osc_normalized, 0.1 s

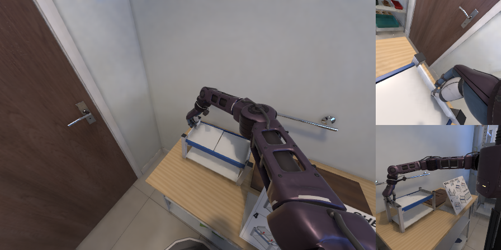R 625 -145 191, -11 -20 -97, 39 89 -23, 0, tips 15 35 104, 18 48 106, 2 44 104, -10 40 102, -24 42 92. Base. Camera 135 -17 662, 73 -13 -67, -18 -98 0

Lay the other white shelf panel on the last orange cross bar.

[-0.002, -0.003, -0.009, 0.000, 0.000, 0.000, 1.00, 0.000, 0.000, 0.000, 0.000, 0.000, 0.000, 0.000, 0.000, 0.000, 0.000, 0.000, 0.000, 0.000, 0.000, 0.000, 0.000, 0.000, 0.000]
